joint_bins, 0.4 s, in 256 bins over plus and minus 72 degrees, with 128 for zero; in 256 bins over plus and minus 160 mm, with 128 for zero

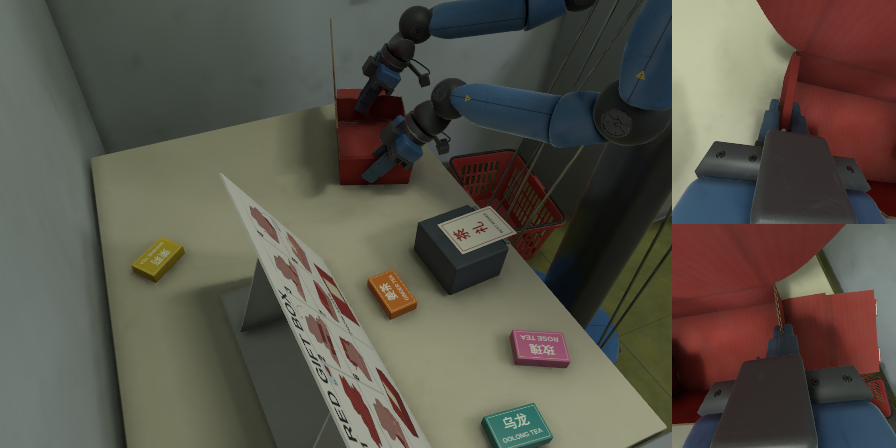R joints 0 -13 94 4 -51 -8, 448 -206 845, 49 5 -87, 10 -99 0, 2. L joints -45 -6 81 -38 -53 69, 429 17 832, 64 5 -77, 10 -99 2, 16. Torso joints 824. Base. Camera 468 855 1537, 3 -70 -72, -100 -4 0

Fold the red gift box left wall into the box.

128 128 128 128 128 127 33 128 128 128 128 128 128 23 128 128 128 128
